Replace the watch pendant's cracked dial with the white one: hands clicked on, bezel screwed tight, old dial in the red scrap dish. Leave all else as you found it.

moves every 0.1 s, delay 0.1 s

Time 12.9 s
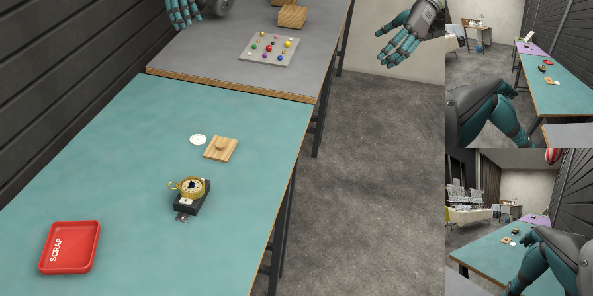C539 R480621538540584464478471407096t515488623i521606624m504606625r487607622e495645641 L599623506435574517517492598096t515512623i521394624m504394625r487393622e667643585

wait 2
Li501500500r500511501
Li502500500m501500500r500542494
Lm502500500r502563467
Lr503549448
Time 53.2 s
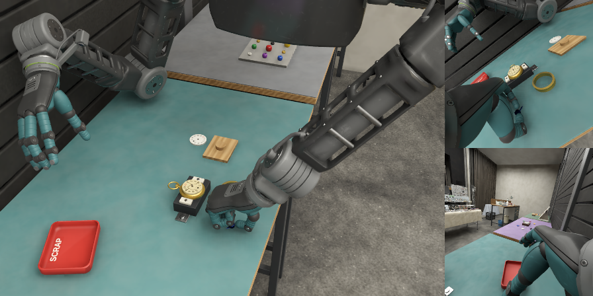C539 R432621402540584465478471407096t515488623i521606624m504606625r487607622e448645505 L504664393500600500594500466009t517471607i518437608m507455564r490458556e581546382

Lm500501507r500501505
Li500499499m500500506r500501505
Li500503500r500501505
hold
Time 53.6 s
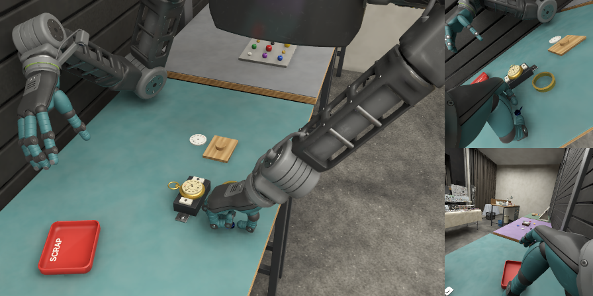C539 R432621402540584465478471407096t515488623i521606624m504606625r487607622e448645505 L504664393500600500594500466013t517472607i517431607m507457573r490459563e581546382

hold
hold
L500496500t499510501i499491500m500500501r500500501
L500490500t498513501i499488500
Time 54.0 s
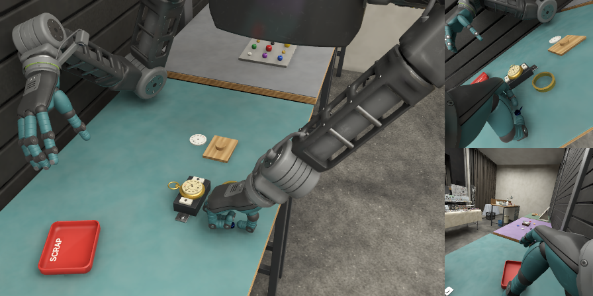C539 R432621402540584465478471407096t515488623i521606624m504606625r487607622e448645505 L504664393500600500594500466012t517472607i517434607m507457574r490459565e581545383

L499484500500499500500i499490500
L497480502500497500500
L490476509500490500500
L482474516500482500500
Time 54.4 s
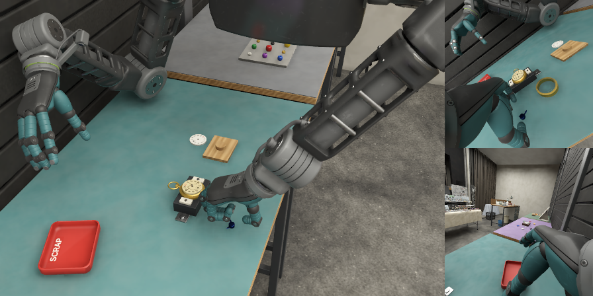C539 R432621402540584465478471407096t515488623i521606624m504606625r487607622e448645505 L502655395500600500596500472030t515484608i516422607m507457574r490459566e581537385

L474482523500474500500
L469492528500468500500
L469498529500468501500e472507504
L473500525499472501500e481521496
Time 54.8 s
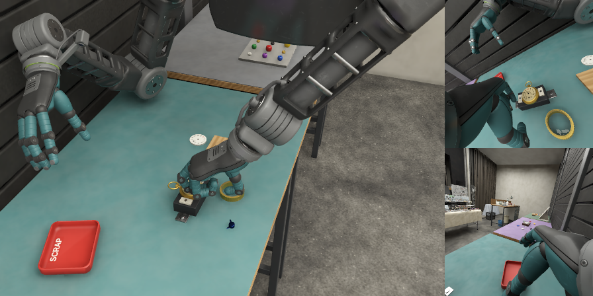C539 R432621402540584465478471407096t515488623i521606624m504606625r487607622e448645505 L491650405500600500600500510030t515485608i516422607m507457574r490459566e570533389

L483505517499480500500e490529491
L491509509500489500500e497529490
L496510503500495500500e502524491
L499508500e504518493
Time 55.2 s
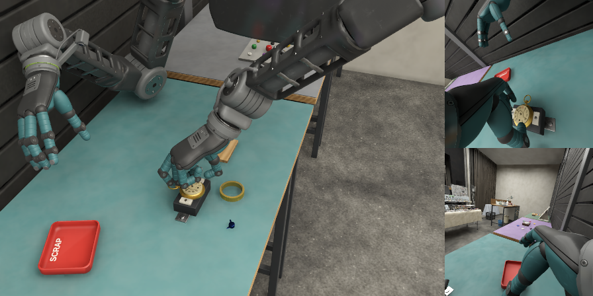C539 R432621402540584465479471407096t515488623i521606624m504606625r487607622e448645505 L484653411500600500593500536030t515485608i516422607m507457574r490459566e567545386

L500507500e505515494
L500506500e505513495
L500504500
hold
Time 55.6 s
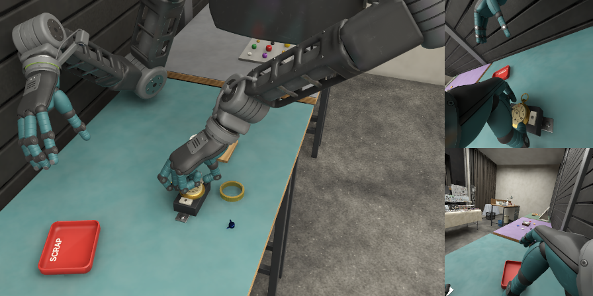C539 R432621402540584465478471407096t515488623i521606624m504606625r487607622e448645505 L484655411500600500593500536030t515485608i516422607m507457574r490459566e569550384

hold
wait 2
Lt501490499i500505500
hold
Lt501492499i500505500
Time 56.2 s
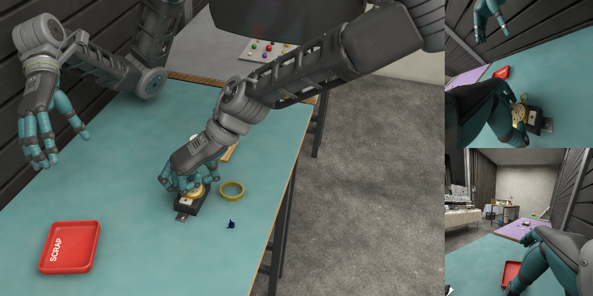C539 R432621402540584465478471407096t515488623i521606624m504606625r487607622e448645505 L484655411500600500593500536022t516478607i516426608m507457574r490459566e569550384

Lt500504499i501505500
Li500501500
Lt500499499i500504499m500500498r500500499
Lt500495499i500504498m500500497r500500497
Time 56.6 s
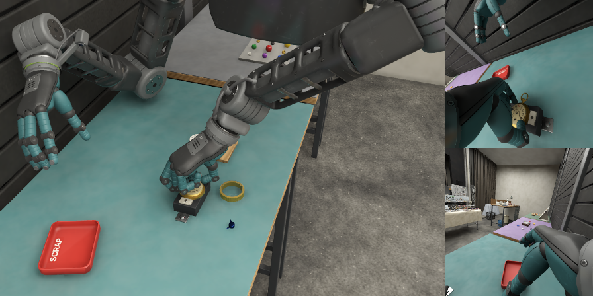C539 R432621402540584465478471407096t515488623i521606624m504606625r487607622e448645505 L484655411500600500593500536022t516480606i517429607m507457573r490459566e569550384

Lt501495499i501505498m500500497
Lt501494499i501506498m500500497r500500497
Lt500493498i501507498m500500497r500500497
L500499500i501508498m500500497r500500497
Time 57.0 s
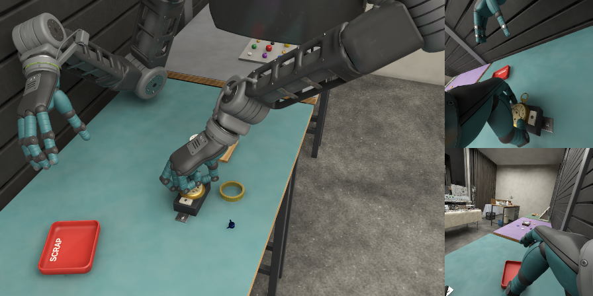C539 R432621402540584465478471407096t515488623i521606624m504606625r487607622e448645505 L484655411500600500593500536021t517479607i517429607m507457570r490459562e569550384

L500496500t500492498m500500497r500500497e505501498
L500493500t500491498i501509497m500500497r500499498e508502497
L500493500i502510496r500499498e507502498
L496490498500499500500t501489497i502511496m500499498e506502498
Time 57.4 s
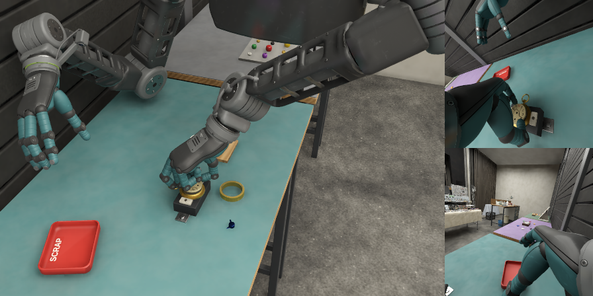C539 R432622402540584465478471407096t515488623i521606624m504606625r487607622e448645505 L484652411500600500593500536021t516479607i517429608m507456566r490458559e571550383

L490486494499497501500m500499498r500499498e505504498
L479487487498494502500t501488496i502512496m500499498e501514497
L466494479497489502500e494532496
L457499473497486502500e482537500
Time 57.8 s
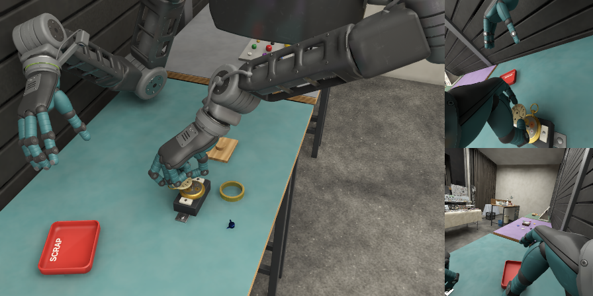C539 R432621402540584465478471407096t515488623i521606624m504606625r487607622e448645505 L473648404498600497588503547022t517479607i517429608m507455564r490458557e571557382

L453501471497486503500i501512495m500500499r500499499e472527506
L453500471497486504500e466515511
L453500471496485504500e465516513
L452500472496485504500e469528515
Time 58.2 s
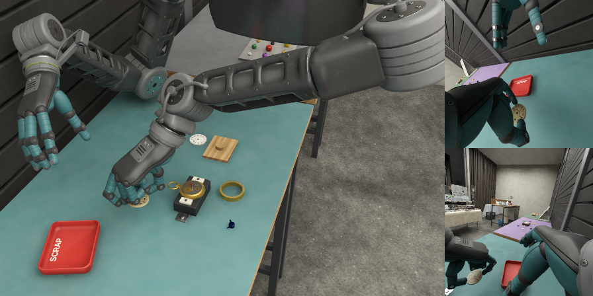C539 R432622402540584465478471407096t515488623i521606624m504606625r487607622e448645505 L455648393495600493577508563022t517479607i517429608m507455563r490457556e557567386

L452499472497486505500e471541517
L454502472497486505500e469547523
L457505473496486505500e467545530
L466510480497489504500e472537531
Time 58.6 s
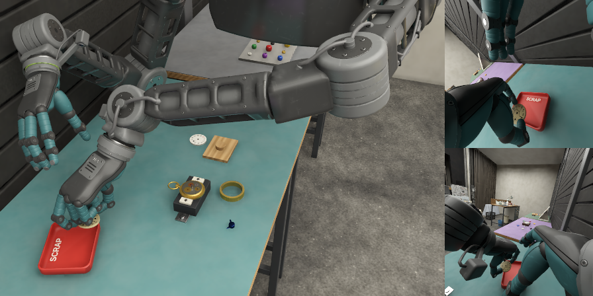C539 R432621402540584465479471407096t515488623i521606624m504606625r487607622e448645505 L433650379491599487560515579022t517479607i517429608m507455563r490457556e544585396

L481517489498494502500e483529524
L493516496e493518513
hold
L499501500
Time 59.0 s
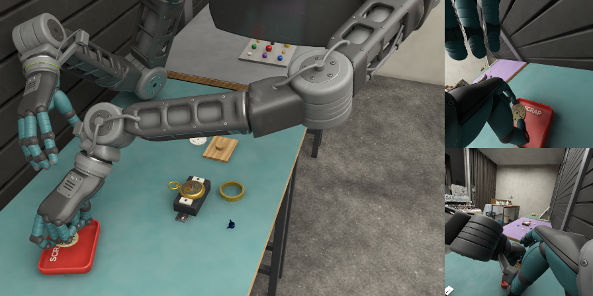C539 R432622403540584465479471407096t514487623i521606624m504606625r487607622e448645505 L430654377490599487557516580022t517479607i517429608m507455563r490457556e539593402

hold
Rt502501501
hold
Rt503502501
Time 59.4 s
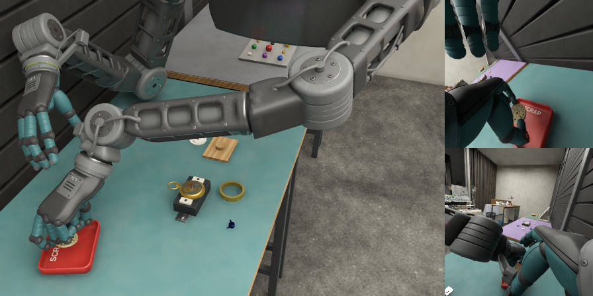C539 R432621402540584464479471407096t514487623i521606624m504606625r487607622e448645505 L430654377490599487558517580022t517479607i517429608m507455563r490457556e539593402

hold
hold
L500500500499499500500
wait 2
L499507499e498508506
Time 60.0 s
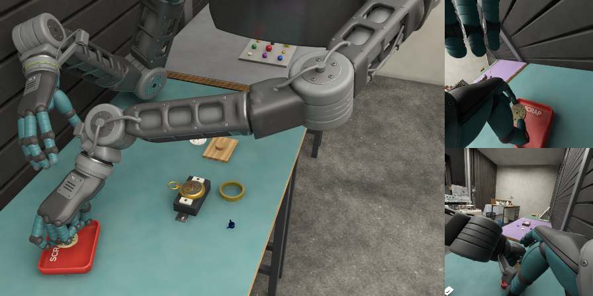C539 R432621403540584464479471407096t515487623i521606624m504606625r487607622e448645505 L430654377490599487557517580022t517479607i517429608m507455563r490457556e540593402

L499513497e498514509
Rt502503501 L500514498e498512508
L500512500
L500510500t499487496i502512495
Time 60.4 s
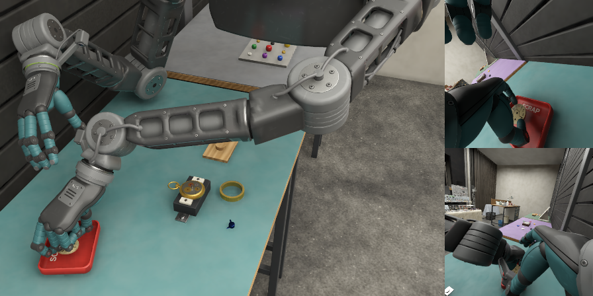C539 R432622403541584465479471407096t516488623i521606624m504606625r487607622e448645505 L430659376490599487557517580022t517479607i517429608m507455563r490457556e539598405

L500510500t500490497i502509497
L500506500t500497499i501503499e499506504
Rt500503501 Lt501501500i500499500e500505503
Lt500504500i499497499
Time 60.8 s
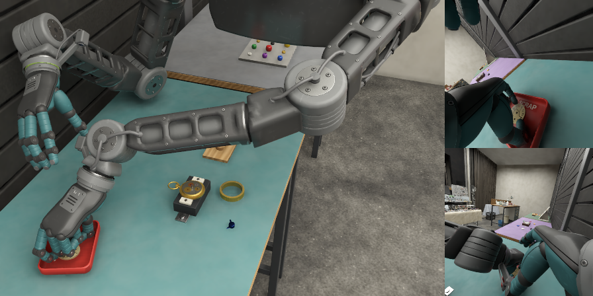C539 R432621403540584465479471407096t516487623i521606624m504606625r487607622e448645505 L430662376490599487557516580022t516479607i517429609m507455563r490457556e539600406

Lt499506501i499495500
hold
Lt499505501
Rt500504501 Li500499500
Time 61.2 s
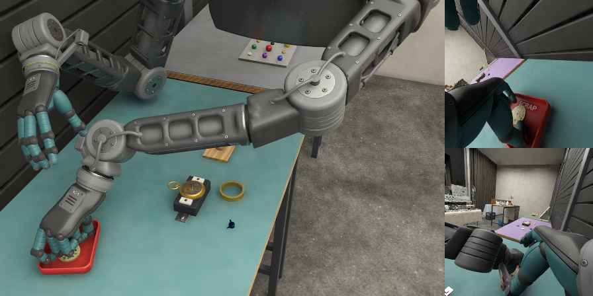C539 R432621402540584465479471407096t516487623i521606624m504606625r487607622e448645505 L430661376490599487557517580029t515483607i516423608m507455563r490457556e539600406

Lt500505501
Lt502505501
Rt499504501
hold
Rt499503501
Lt502503500
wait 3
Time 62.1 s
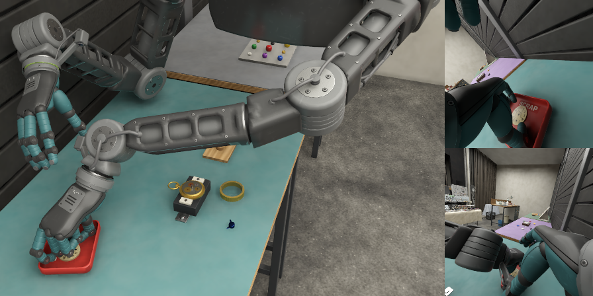C539 R432621402540584465479471407096t515488623i521606624m504606625r487607622e448645505 L430661376490599487557517580031t516485608i516423608m507455563r490457556e539600406

Rt499504501
hold
L501502502t501505501i500498499m500501504r500501503
L501496502m500500506r500502506
L501491502t500504501m500500506r500503507
Rt499505501 L500488501t499498499m500500506r500502506
L501488502499503500500t499496499m500501505
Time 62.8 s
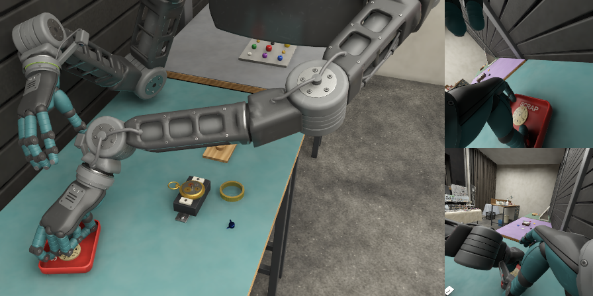C539 R432621403540584465478471407096t515488623i521606624m504606625r487607622e448645505 L430659376490599487557517581036t517489609i516421607m507456569r490460563e539599405

L505488509499510499500t499496499r500500502
Rt501503500 L512490518498519497500m500500502
Rt501498500 L521495529498533494500r500500501
Rt501495499 L527500539498544492500e541500474
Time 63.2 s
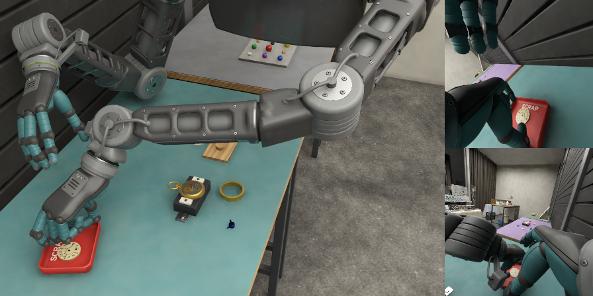C539 R432621402540584465479471407096t515493624i521606624m504606625r487607622e448645505 L434654382490599487573516566031t516485607i516421607m507457574r490460565e550598397

L530501543498548492500
L530500544499549493500
L528499542500548494500
L527499541500546494500
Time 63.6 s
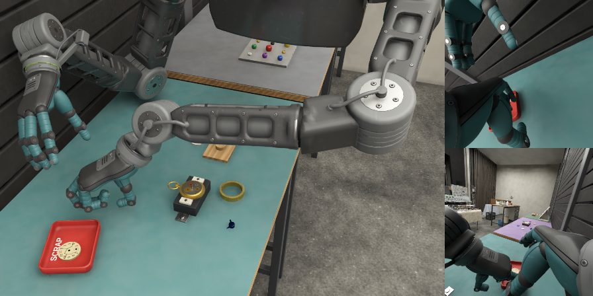C539 R432621402540584465478471407096t515488623i521606624m504606625r487607622e448645505 L447654401493599489600507501031t516485607i516421607m507456574r490460566e563594388

L527500540500546494500
L527500541501546494500
L528500542501547494500
L528500545501549495500
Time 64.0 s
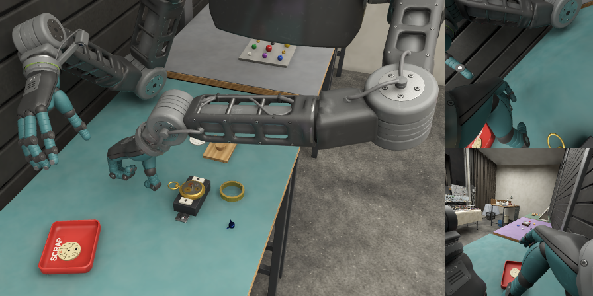C539 R432621402540584465478471407096t515488623i521606624m504606625r487607622e448645505 L459654419495600492578499437031t516485607i516421607m507456574r490460566e564592387

L529500546501551495500
L529500546502551495500
L529500545502551495500e476514517
L529499545502550496500e475522523
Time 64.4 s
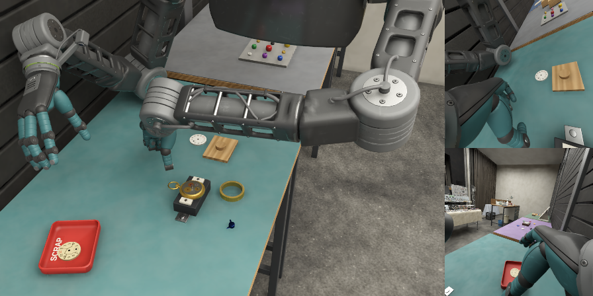C539 R432621402540584465478471407096t515488623i521606624m504606625r487607622e448645505 L472654438497600496513496401031t516485607i516421607m507456574r490460566e556597392

L529499545502549497500e474519524
L527501542502546497500e474517526
L519506530501534497500e480514522
L511512518500520498500e489513516
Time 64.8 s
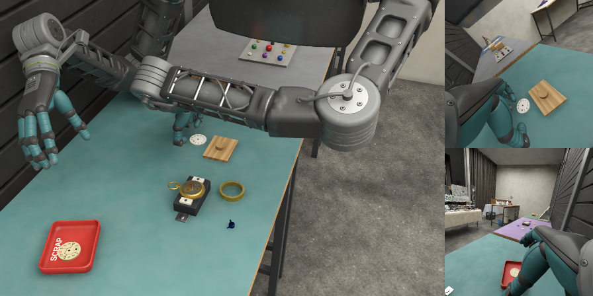C539 R432621402540584465479471407096t515488623i521606624m504606625r487607622e448645505 L484655457499600500446499416031t516485607i516421607m507456574r490460566e547604402

L505511507500509499500e496510509
Le499505504
hold
hold
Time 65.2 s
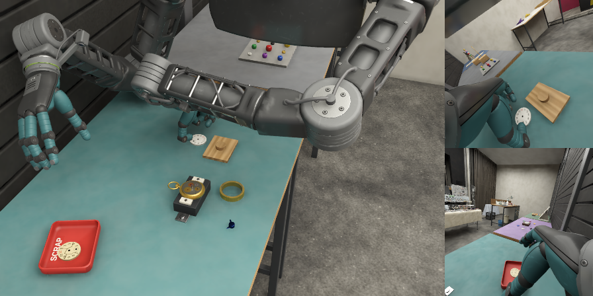C539 R432621402540584465478471407096t515488623i521606624m504606625r487607622e448645505 L486658459500600500436500423031t516485607i516421607m507456574r490460566e546607404

hold
hold
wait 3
L501505499
L501510498
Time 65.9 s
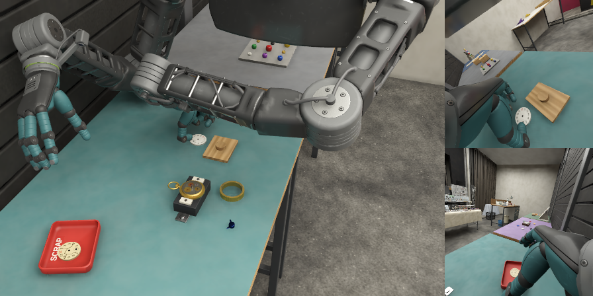C539 R432621402540584465478471407096t515488623i521606624m504606625r487607622e448645505 L486659459500600500436500423031t516485607i516421607m507456574r490460566e546607404

L501511499
L501510500e503509505
L500509500e504512506
L500507500e503510506
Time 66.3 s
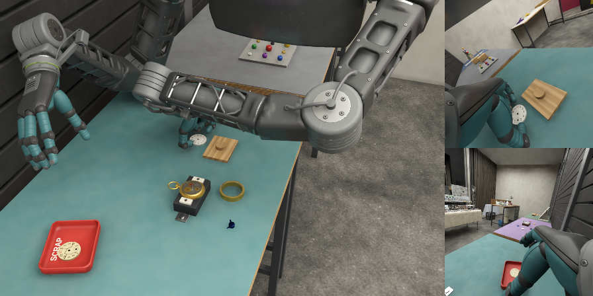C539 R432621402540584465478471407096t515488623i521606624m504606625r487607622e448645505 L486663459500600500437500423031t516485607i516421607m507456574r490460566e547611406

L500504500e502506503
hold
hold
hold
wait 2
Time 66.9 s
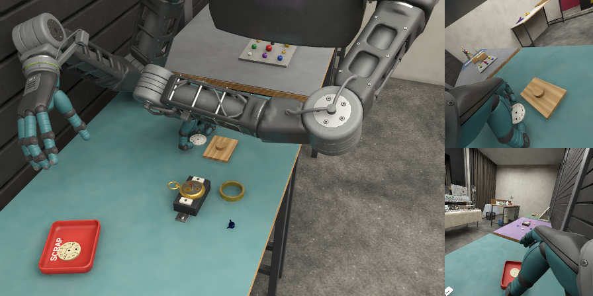C539 R432621402540584465478471407096t515488623i521606624m504606625r487607622e448645505 L486664459500600500437500423030t516484607i516421607m507456574r490460566e548612407

Lt501500499i500502500
Lt501492500i500508501
Lt500495499i500505499m500500499r500500499
Lt500491498i501508498m500500497r500500497
Lt501490497i502510497
L500498500t501492498i501508498m500500497r500500497
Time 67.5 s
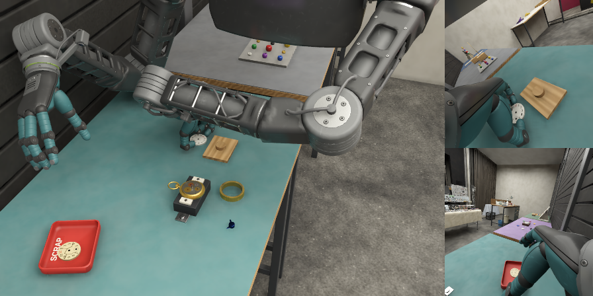C539 R432621402540584465478471407096t515488623i521606624m504606625r487607622e448645505 L486664459500600500437500423021t516478606i517427607m507456572r490460564e548612407

L500494500t501491498i501509498m500500497r500500497
L500487500t501489497i502511497m500500497r500500497
L500479500m500500497r500500497
L500473494500492500500i502512496m500500497r500499497
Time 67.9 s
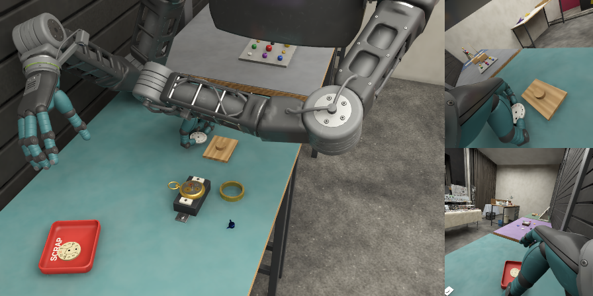C539 R432621402540584465478471407096t515488623i521606624m504606625r487607622e448645505 L486660459500600500437500423021t517478607i517428608m507456568r490460560e548611406

L499469484500479500500e516486479
L499476474500466500500m500500497r500499498e530485471
L499489466500456500500e543495473
L500498463500451500500e551505479
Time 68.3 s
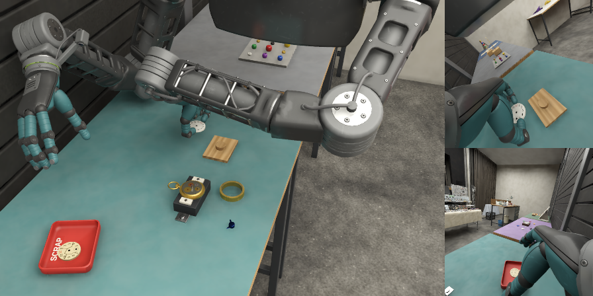C539 R432621402540584464478471407096t515488623i521606624m504606625r487607622e448645505 L486649451500600499470499405021t517478607i517428608m507456565r490459557e560606396

L500501463500450500500m500499498r500499499e553507484
L499501463500450500500e550510492
L499500463500450500500e548510497
L499500463500450500500
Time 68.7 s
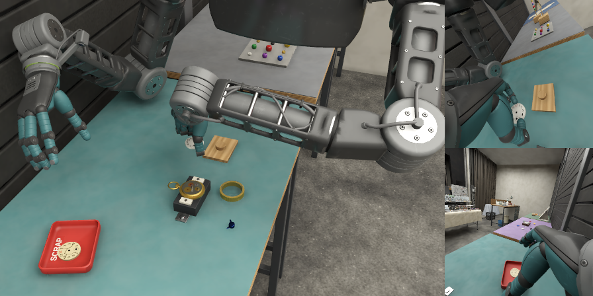C539 R432621402540584464478471407096t515488623i521606624m504606625r487607622e448645505 L485649434500600499544499410022t517478607i517428608m507455563r490458556e582610391

L499501463500450500500
L499500464500452500500
L499500467500454500500
L499503474500463501500
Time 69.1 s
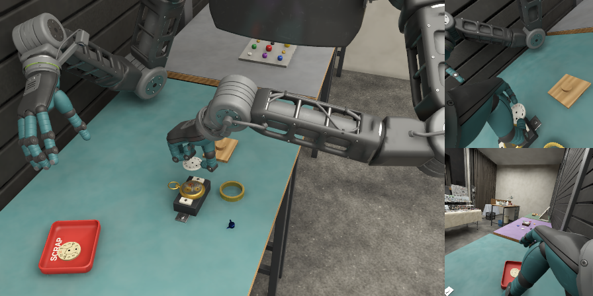C539 R432621402540584465478471407096t515488623i521606624m504606625r487607622e448645505 L485649418501600500593499463022t517478607i517428608m507455562r490458556e595612392

L499508484499476501500
L499508492499488500500
L499504497
hold
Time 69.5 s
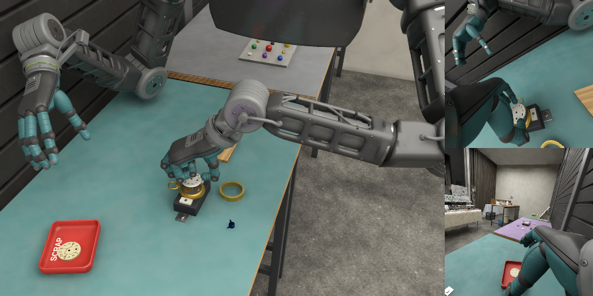C539 R432621403540584465478471407096t515488623i521606624m504606625r487607622e448645505 L485652412500600500600500494022t517478607i517428608m507455562r490458556e597614394

L500500500500500500500
hold
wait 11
L501501499500501500500
L502502498
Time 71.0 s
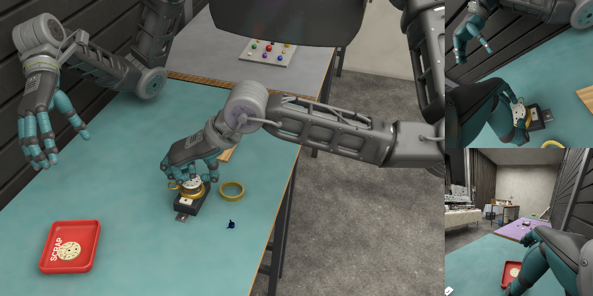C539 R432621402540584465478471407096t515488623i521606624m504606625r487607622e448645505 L485652411500600500600500494022t517478607i517428608m507455562r490458556e597614394

L501502498500501500500
L500503500
L500504500t499488496r500499499
L500505500
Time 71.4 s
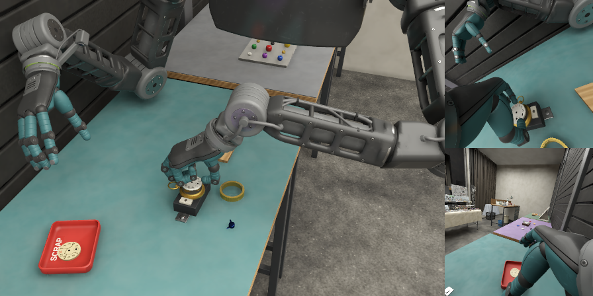C539 R432621402540584465478471407096t515488623i521606624m504606625r487607622e448645505 L485653411500600500600500492022t517478607i517428608m507455562r490458556e598614394

hold
hold
L500500500
hold
hold
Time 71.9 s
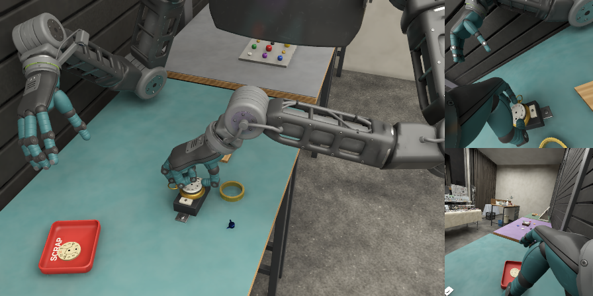C539 R432621402540584465478471407096t515488623i521606624m504606625r487607622e448645505 L485654411500600500600500492021t516478607i517428608m507455562r490457555e598615394

hold
L500503500
L500506500
hold
L500502500
hold
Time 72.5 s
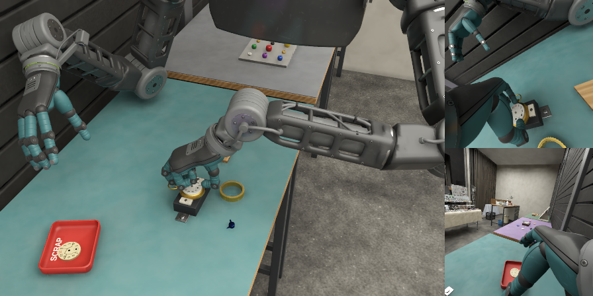C539 R432621402540584465478471407096t515488623i521606624m504606625r487607622e448645505 L485655411500600500600500492022t516478607i517428608m507455562r490457555e598615395

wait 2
Lt501491498i501509497
Lt500497499i500503499
Lt500501500i500499500
Lt499503500i500497500
Lt499505501i500494500
Lt499506501i499494500m500501505r500502504
Lt500503500i499497500m500501506r500503506
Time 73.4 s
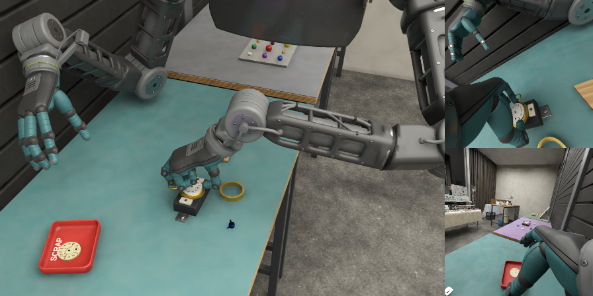C539 R432621402540584465478471407096t515488623i521606624m504606625r487607622e448645505 L485656411500600500600500492028t515482607i517424608m507455563r490457555e598615395

Lm500500507r500502508
L500499500t501500500m500500506
L500495500t501500500m500500505r500500504
L500490500
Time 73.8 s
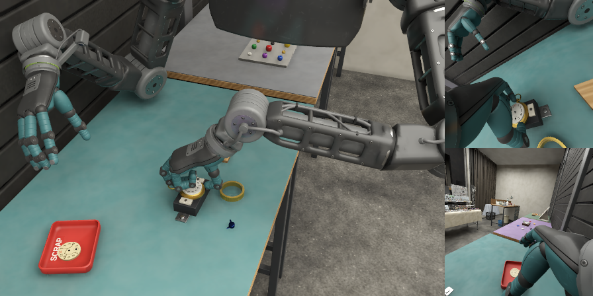C539 R432621402540584465478471407096t515488623i521606624m504606625r487607622e448645505 L485655411500600500600500492030t516484607i516422608m507456572r490459564e598615394

L500489500r500500502
L500491500m500500501
L500495500
hold
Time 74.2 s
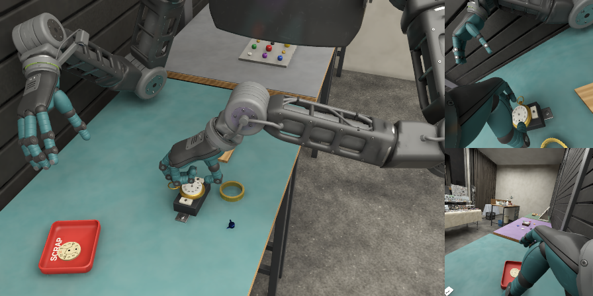C539 R432621402540584465478471407096t515488623i521606624m504606625r487607622e448645505 L485651411500600500600500492030t516484607i516422608m507456574r490460566e597614394

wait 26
L501499499i500501500
L505497495500503500500t501489499i501512500
L511496488500506500500
L520497479500509500500i501507500
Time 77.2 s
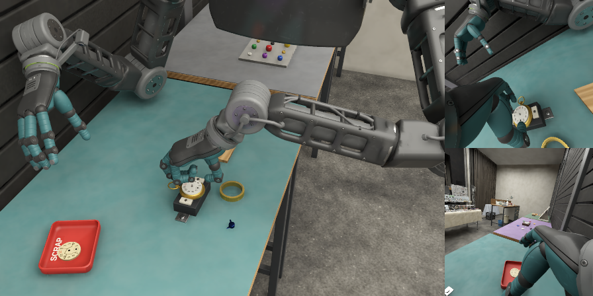C539 R432621403540584465478471407096t515488623i521606624m504606625r487607622e448645505 L487650409500600500599500488017t517476607i517431608m507456574r490459566e600612393

L526499473500511500500t500495498i501504498m500500499r500500499
L530501469501513499500t500503500i500502500m499500500r500501500
L530504469501514499500t500500499i501505499
L524513474500511500500t501490496i503515494m500500498r500500498
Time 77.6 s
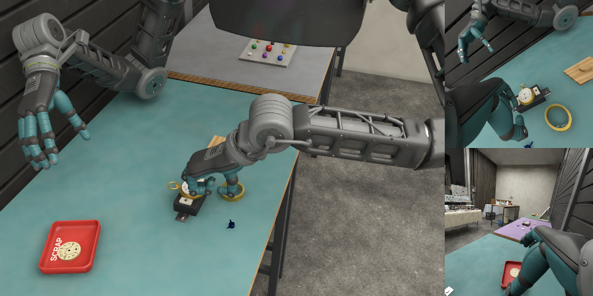C539 R432621402540584464478471407096t515488623i521606624m504606625r487607622e448645505 L499650396500600500595500469013t517474606i518435607m506456574r490460566e611607392

L518521482500508500500t500498500i500501500m500500501r500499500
L510521491500505500500t501491498i500506498m500500499r500499498
L504517496t500504503i498492504m500500501r500500501
L500510499m500500501
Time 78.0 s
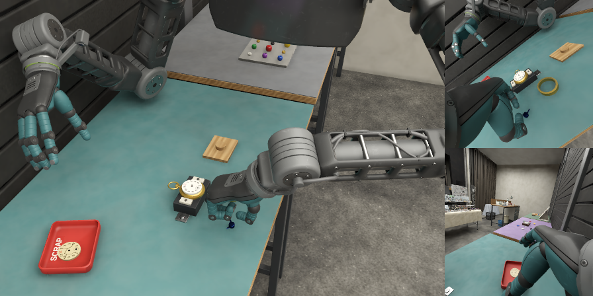C539 R432621402540584465478471407096t515488623i521606624m504606625r487607622e448645505 L504658391500600500592500462002t517466604i519442605m506456573r490459565e614608394

Lt500505502
hold
hold
hold
hold
